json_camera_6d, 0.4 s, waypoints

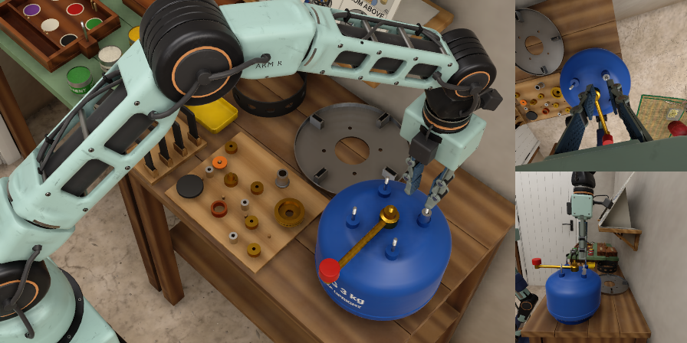R 257 27 1124, 2 57 82, 72 56 -41, 26. Camera 1214, -2 -57 -82
{"arm": {"position": [0.257, 0.027, 1.124], "rotation": [0.697, -0.601, 0.393, 0.717, 0.564, -0.409], "gripper": 0.026}}

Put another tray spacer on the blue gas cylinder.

{"arm": {"position": [0.152, -0.011, 1.152], "rotation": [0.621, -0.653, 0.433, 0.784, 0.505, -0.362], "gripper": 0.029}}
